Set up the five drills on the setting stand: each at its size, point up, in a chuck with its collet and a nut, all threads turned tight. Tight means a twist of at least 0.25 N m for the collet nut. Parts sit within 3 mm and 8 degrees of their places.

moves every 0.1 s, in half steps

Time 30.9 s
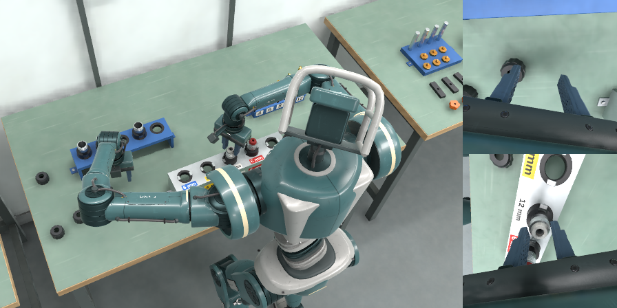C555 R514841494501600500417501555033e581791528 L422862475500600500598500519058e428779406

R498480500 L478498487500486500500
R501460504500500500489 L461498475500472500500
R510452527 L456502470500466500500
R523456554 L459508472500468500500
R534472577 L475508484500480500500
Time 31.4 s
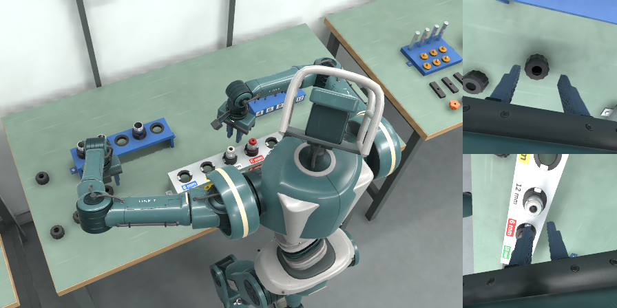C555 R517830502500600500417500555023e585786530 L413863469500600500590500543058e428779402

R541488591
R544498596
R542502595
R542504595
R542506595
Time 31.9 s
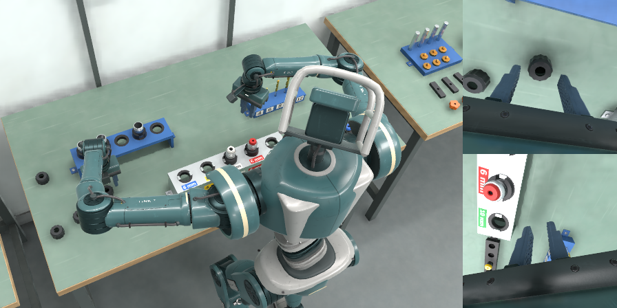C555 R529830528500600500417500555023e602784534 L413863469500600501590500544058e428779402

R544506596
R544506596
R542504595
R542504595
R542508595
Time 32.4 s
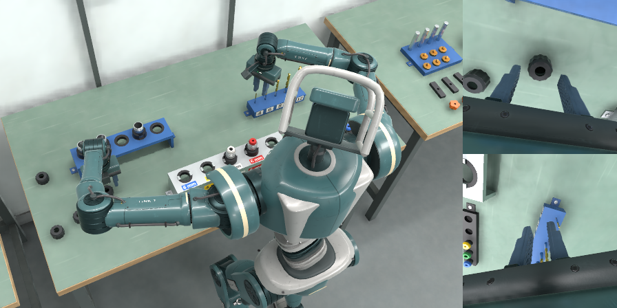C555 R540831553500600499417500555023e612783534 L413863469500600500590500544058e428779402

R543516593
R537530582
R530544566
R517548536
R506542511
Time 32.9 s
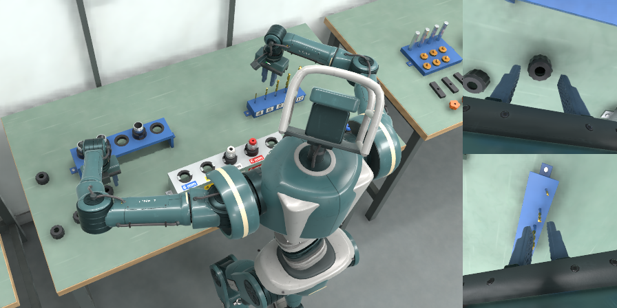C555 R548841570500600499417500555023e614786534 L413863469500600500590500544058e428779402

R500526500
R500510500502502500500
hold
hold
R498518498 L500516500498498500500
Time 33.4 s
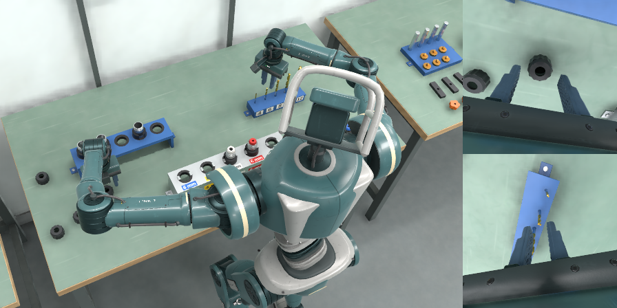C555 R548843570499600500417499556023e614787534 L413863469500600500590500544058e428779402

R498536498 L502532500
R498540498498498500500 L502536500
R500532500500498500477 L500528500502500500474
R500520500500500500500 L500518498
R500510500 L500508500
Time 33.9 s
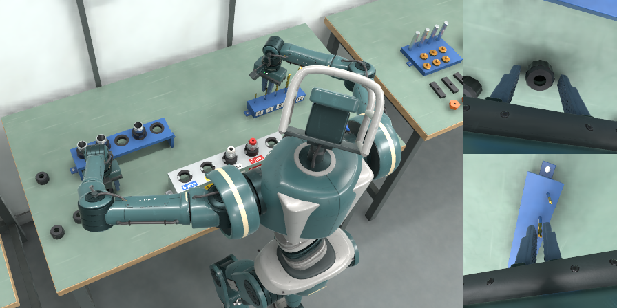C555 R548851570500600499417500556007e613791533 L413871469500600500590500544058e428782404

L500504500
hold
hold
hold
hold
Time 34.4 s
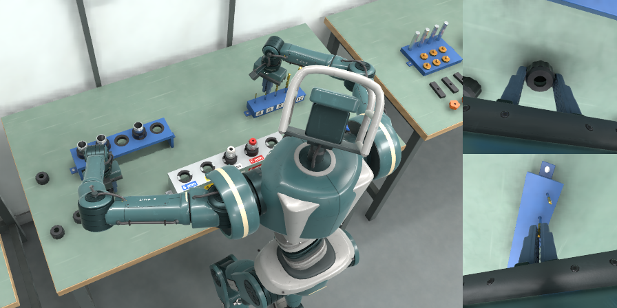C555 R547852570500600500417500556005e613791533 L413871469500600500590500544041e428782404

hold
hold
hold
L500498500
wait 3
L500488500
L504476501500498500500
L529464508500488500500
